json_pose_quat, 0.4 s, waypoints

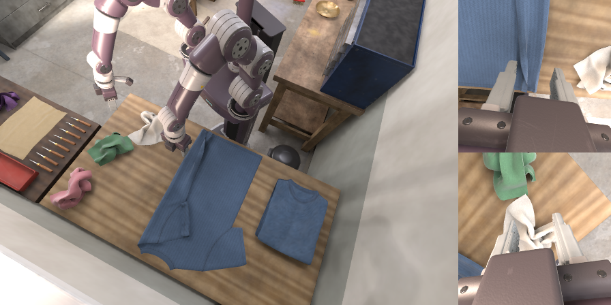R 500 -198 1058, 25 -4 -97, -17 -99 -1, 47. L 383 191 1113, 7 0 -100, 40 -91 3, 47. Base. Camera 453 524 1884, -27 -25 -93, -79 60 7
{"right": {"position": [0.500, -0.198, 1.058], "rotation": [0.007, 0.988, -0.085, 0.128], "gripper": 0.047}, "left": {"position": [0.383, 0.191, 1.113], "rotation": [0.007, 0.978, 0.207, 0.036], "gripper": 0.047}, "base": [0.000, 0.000, 0.000]}

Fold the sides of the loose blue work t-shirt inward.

{"right": {"position": [0.499, -0.197, 1.058]}, "left": {"position": [0.382, 0.191, 1.114]}, "base": [0.008, 0.001, 0.163]}
